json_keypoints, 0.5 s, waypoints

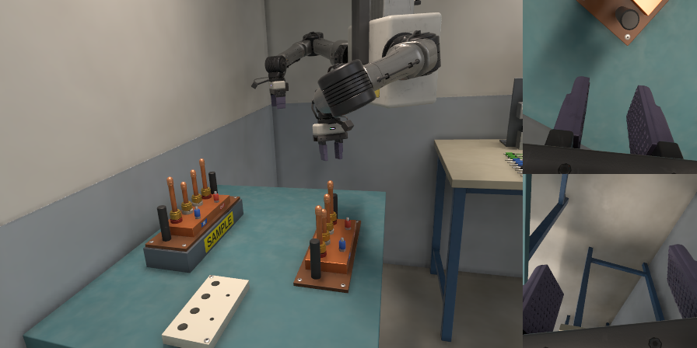R 308 -398 323, 0 0 -100, 0 -100 0, 94. L 275 156 215, 1 15 -99, 100 0 1, 36. Base. Camera 675 1198 519, -16 -94 -30, -98 19 -8
{"right": {"points": [308.5, -398.1, 442.5, 308.4, -341.2, 322.5, 308.4, -455.2, 322.6]}, "left": {"points": [274.7, 137.8, 333.3, 303.5, 155.6, 214.8, 247.1, 155.5, 214.5]}, "base": [0.0, 0.0, 0.000]}

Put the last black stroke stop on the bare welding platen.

{"right": {"points": [308.3, -398.6, 442.8, 308.3, -341.6, 322.8, 308.3, -455.6, 322.8]}, "left": {"points": [233.4, 21.6, 342.9, 290.6, 38.9, 224.2, 176.6, 38.7, 224.0]}, "base": [0.1, -0.1, 0.000]}
